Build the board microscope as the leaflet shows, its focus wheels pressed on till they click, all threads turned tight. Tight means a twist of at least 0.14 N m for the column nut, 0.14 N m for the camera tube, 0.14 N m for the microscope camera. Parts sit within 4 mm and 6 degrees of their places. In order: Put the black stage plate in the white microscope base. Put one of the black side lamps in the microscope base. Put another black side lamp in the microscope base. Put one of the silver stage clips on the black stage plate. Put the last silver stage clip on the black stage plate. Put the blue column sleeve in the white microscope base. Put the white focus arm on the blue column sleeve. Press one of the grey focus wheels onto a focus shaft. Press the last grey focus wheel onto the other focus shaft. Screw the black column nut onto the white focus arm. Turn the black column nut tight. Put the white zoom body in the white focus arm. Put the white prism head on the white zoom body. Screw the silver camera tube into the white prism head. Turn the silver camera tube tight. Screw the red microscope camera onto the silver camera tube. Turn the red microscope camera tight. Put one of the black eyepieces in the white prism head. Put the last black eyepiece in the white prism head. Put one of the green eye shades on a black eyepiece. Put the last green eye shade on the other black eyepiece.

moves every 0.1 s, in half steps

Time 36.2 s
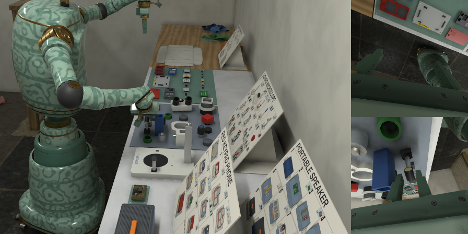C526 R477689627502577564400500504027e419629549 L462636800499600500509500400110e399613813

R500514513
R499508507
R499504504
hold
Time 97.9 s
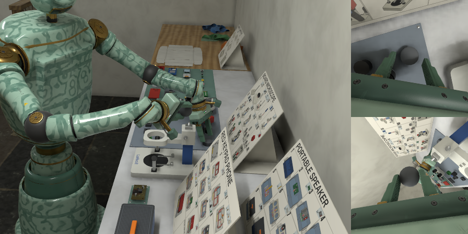C526 R515637543559531574451587503041e411631496 L541701607528594482448500415058e479654672

L507526495
L504518498
L501510498
L501506498
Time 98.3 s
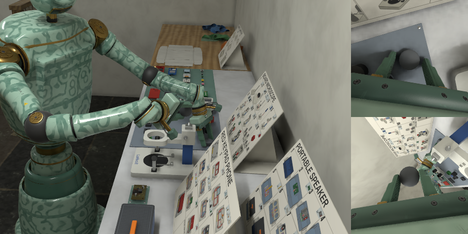C526 R515637543559531574451587503041e411631496 L542705606529594483447500415058e478655670

hold
hold
L499498502500500500460
L499498502500500500460
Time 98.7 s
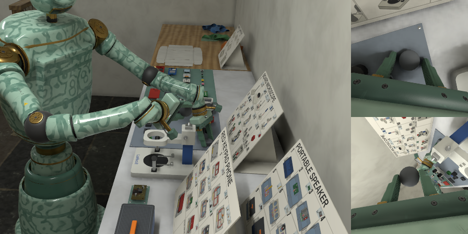C526 R515637543559531574451587503041e411631496 L542705606529594483447500415056e478655670

L500498500500500500460
L500498500500500500490
L500498500500500500490
L499498502500500500490
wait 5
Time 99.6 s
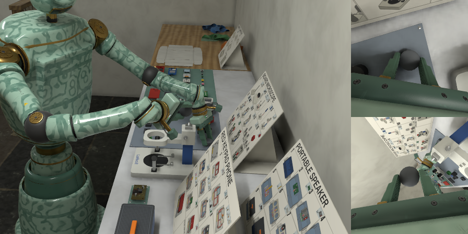C526 R515637543559531574451587503041e411631496 L542705606529594483447500415040e478655670

R501520506 L497480497493494502500
R501548511 L494462492485484506500
R502578517 L489458486470466514500
R502596520500500500500 L484460479457452524500
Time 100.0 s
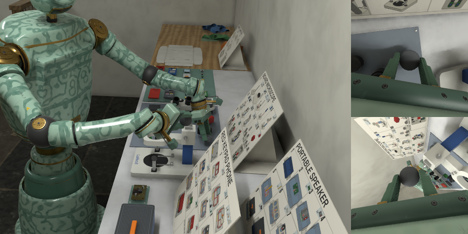C526 R516650545559530575451587503041e411636498 L541698604526593473465483408040e478655672

R503606525 L479464475453444532500
R503604525 L477468474453444536500
R502584523 L476470473453446539500
R502556517 L476470473455446543500
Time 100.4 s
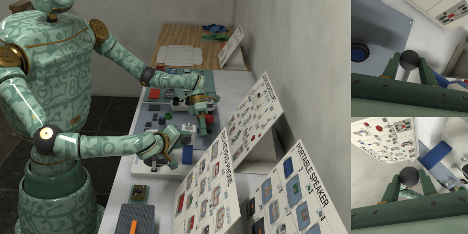C526 R516668550559530575451587504041e412647506 L536692599518586453507451413040e475658674

R501528511 L474470471457448550500
R499510504 L474470471460452552500
L472472472460454555500
L472472472462456559500
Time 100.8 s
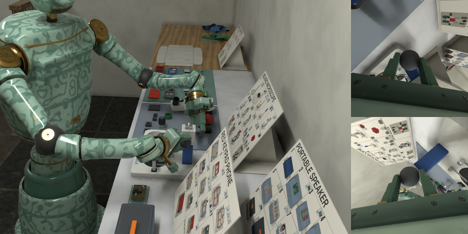C526 R517672551559531574451587503041e412649508 L531686593508574433557441443040e473660675

L472472472464460563500
L474472471465464565500
R498498499500498500500 L473474470468466567500e485516490
L472474472472470570500
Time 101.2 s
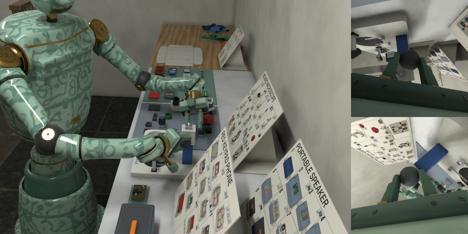C526 R517672551559531575451587503041e412648508 L524679585496554416595475480040e470663675

L472472472472474573500
L473472473475478572500
L473474470480484559500
L473476470487492541500
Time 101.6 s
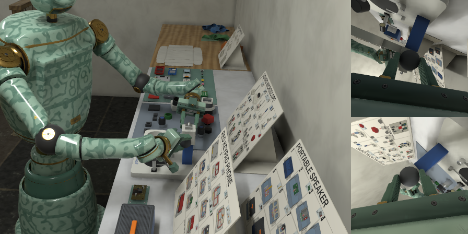C526 R517672551559531575451587503041e412648508 L519674579488535407598520495040e468665673

L482484480494496521500
hold
hold
L499498502
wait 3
R498498499
